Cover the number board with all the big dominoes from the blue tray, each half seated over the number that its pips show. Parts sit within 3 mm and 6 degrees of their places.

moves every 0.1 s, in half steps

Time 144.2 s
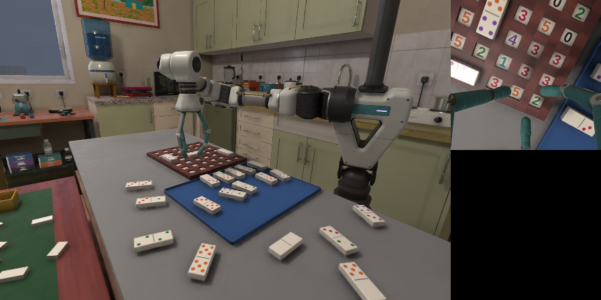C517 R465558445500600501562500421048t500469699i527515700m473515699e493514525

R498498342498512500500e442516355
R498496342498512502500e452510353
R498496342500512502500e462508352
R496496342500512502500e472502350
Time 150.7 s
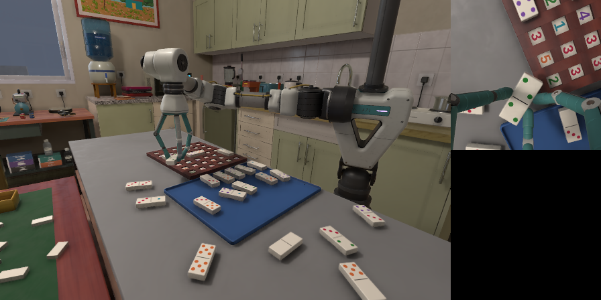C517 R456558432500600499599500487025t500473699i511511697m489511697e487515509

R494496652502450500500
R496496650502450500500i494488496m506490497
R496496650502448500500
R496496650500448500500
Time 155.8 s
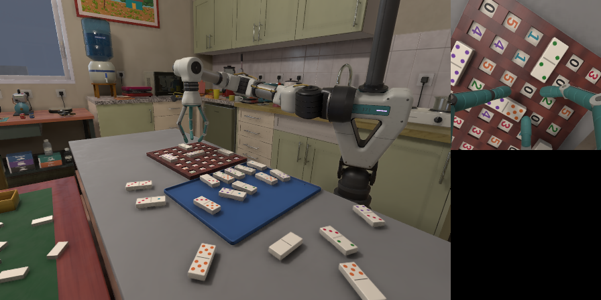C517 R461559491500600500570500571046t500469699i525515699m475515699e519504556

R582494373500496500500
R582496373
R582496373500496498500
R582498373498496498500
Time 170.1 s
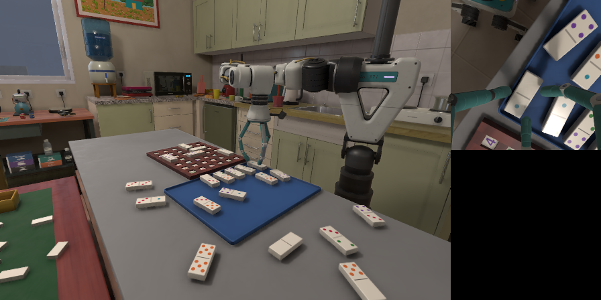C517 R525567454500600501429501429047t500469700i526515699m475515699e502489539

R496502492
R496510492
R498516496
R502520500
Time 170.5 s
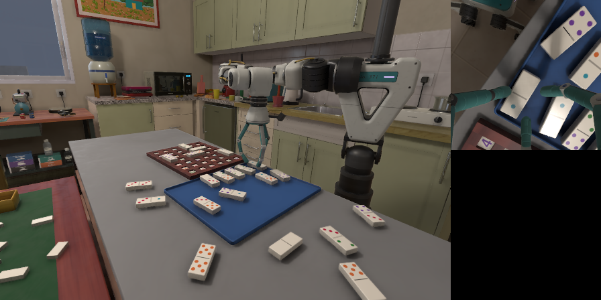C517 R524569453500600501429501429047t500469700i526515699m475515699e501490538

R504518500
hold
R502504500
R502500500
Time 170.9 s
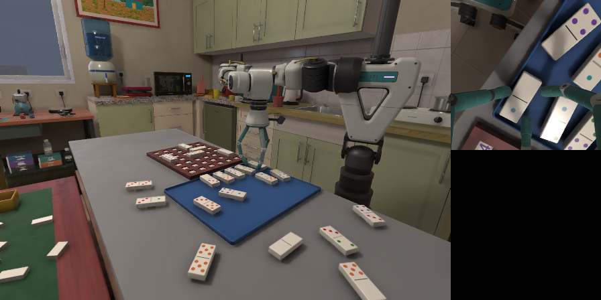C517 R524571453500600501429501429047t500469700i526515699m475515699e501490538

hold
hold
Rt500505500i496498501m503498501
R504500500
Rt500505500i496498500m504497500
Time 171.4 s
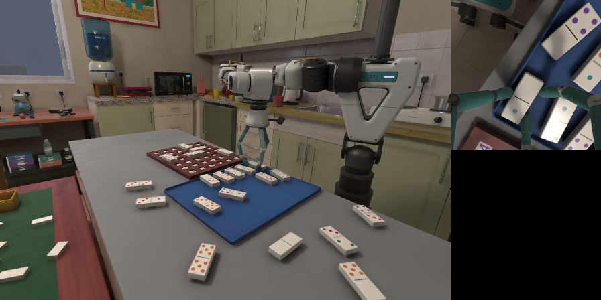C517 R524571453500600501429501429041t500473700i523514700m477514700e501490538

Rt500501500i495497500m505497500
Ri499499500m505496500
Rt500503499i497498499m503498499
Rt500509498i492494497m507495497
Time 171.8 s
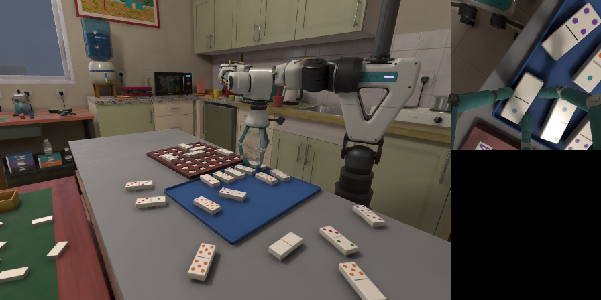C517 R524572453501600501429501429038t500473700i521513700m479513700e501490538

Rt500514496i485490495m513491495
R502494500t500516495i484489494m515489494
R502488500t500517495i488489495m512489495
R502474500t500515496i492488496m508488496
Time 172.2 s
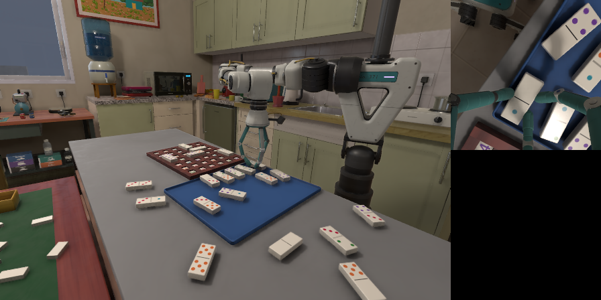C517 R524571453501600501429501429029t500475699i514512698m485512698e501490538

R502462500498504500500i494487497m507488497
R502458502500516500500m506487497
R500462504500528500500
R496468508500538500500
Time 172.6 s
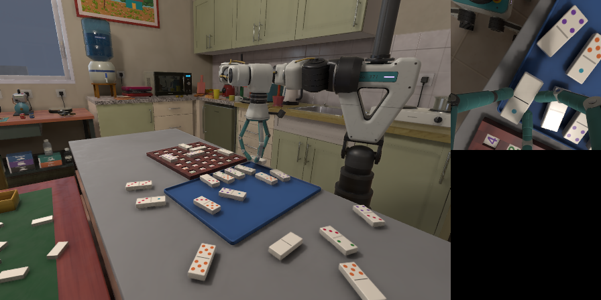C517 R524565454501600500423501436029t500474699i515511698m485511698e502489539

R490470512500546500500i489491495m512491495
R484474516500550500500
R480476518500552500500e522490534
R480480520500554500500i492490497m508489497e524494536
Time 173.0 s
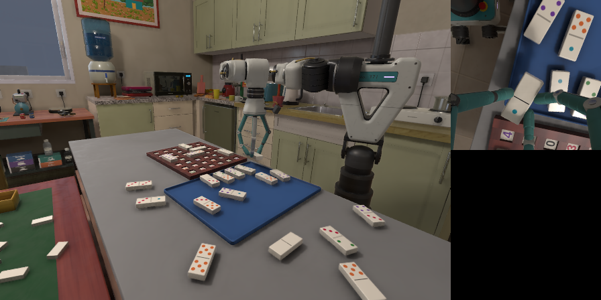C517 R522562456501600500411501455027t500474699i512512697m488512697e504488542

R480484520500554500500
R478486522500554500500i493489497m506489497
R478488524500552500500
R476488524500552502500
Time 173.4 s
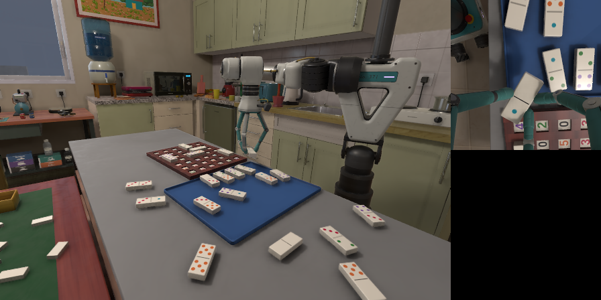C517 R517560459501600500401501486027t500474699i512512697m488512697e507487547

R476490524500552502500
R476492524500554502500t500516496i494488497m506488497
R476494522500554500500
R476494522500554500500
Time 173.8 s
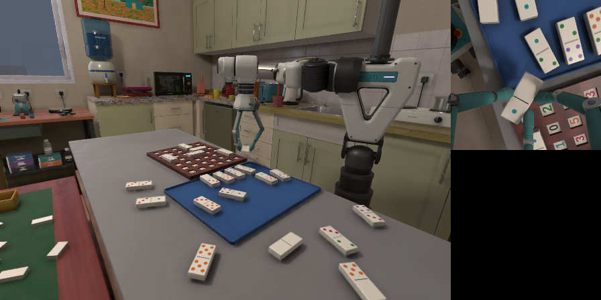C517 R514559463500600500401500511027t500474699i512511697m488511698e511485552

R476494522500552500500
R476494524500552500500m505487496
R476494524500552500500
R476494524500554500500e524496524
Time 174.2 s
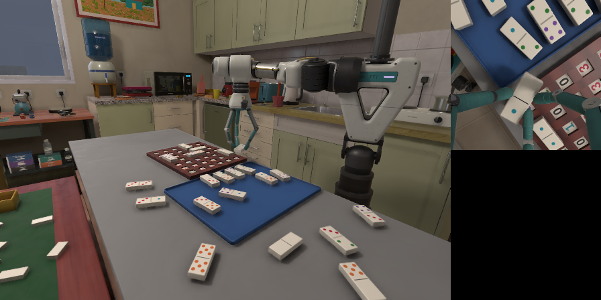C517 R509558467501600499409501542026t500473699i512511697m488511697e514483555

R476496524500552500500i491491496m509491496
R476496524500552502500
R476496524500552502500
R478496524500554502500
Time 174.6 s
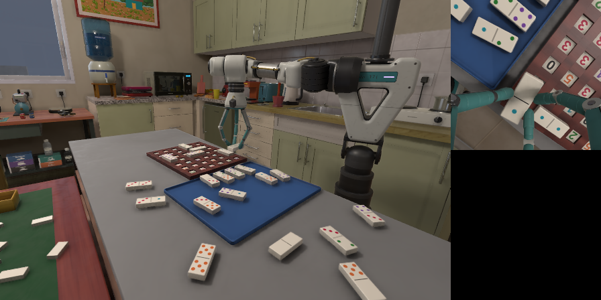C517 R505558470500600499425501566026t500474699i512512697m488512697e518483558

R476496524500554500500
R476498524500554500500
R476498522500552500500
R476498522500552500500e516498514
